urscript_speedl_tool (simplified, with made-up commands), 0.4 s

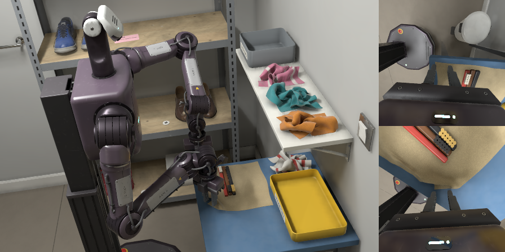R -29 1172 1195, 0 100 0, 77 0 -64, 28. L -63 1169 1413, 0 100 1, 100 0 10, 29. Base. Camera 1207, -5 57 82, 100 9 0

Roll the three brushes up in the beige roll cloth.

right: speedl(in_tool([0.015, -0.004, 0.032, 0.00, 0.00, 0.02]), a=5)
right: rq_move(189)
left: speedl(in_tool([-0.008, 0.001, 0.041, 0.00, 0.00, 0.00]), a=5)
left: rq_move(189)
set_base([0.000, 0.000, 0.000])
